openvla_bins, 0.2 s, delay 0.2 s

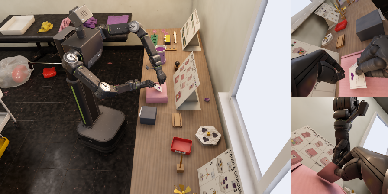R 74 -91 1801, 89 33 31, 45 -54 -71, 0, tips 13 36 103, 14 44 105, 5 38 53, -9 35 47, -18 35 43. L 119 -105 1788, 5 71 70, -49 -60 64, 0, tips 12 -35 104, 15 -44 106, 5 -37 58, -8 -35 51, -18 -34 46. Base. Camera 1316, -4 -71 -70

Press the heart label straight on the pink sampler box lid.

125 133 133 128 124 132 0 128 128 128 128 128 128 128 128 128 128 128 128 128 128 128 127 133 134 128 128 128 0 129 129 128 128 128 128 128 128 128 128 128 128 128 128 128 128 128 128
